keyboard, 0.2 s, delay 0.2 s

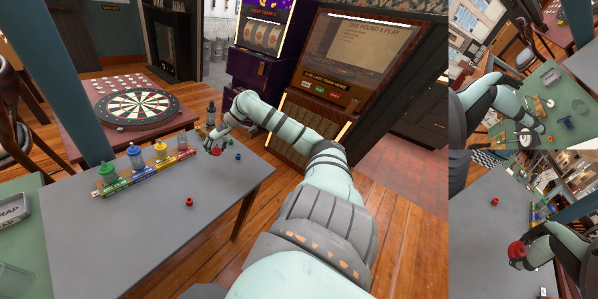R 16 422 462, 1 100 -1, -94 1 -35, 34, tips 12 15 105, 17 62 106, 3 62 105. L -483 230 28, 0 100 0, 79 0 -61, 81, tips 13 10 103, 18 -89 104, 3 -90 105. Base. Head -52 37. Camera 514, 7 67 74, 99 -11 0

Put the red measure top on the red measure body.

R> a39 r17 w17 q4 x15
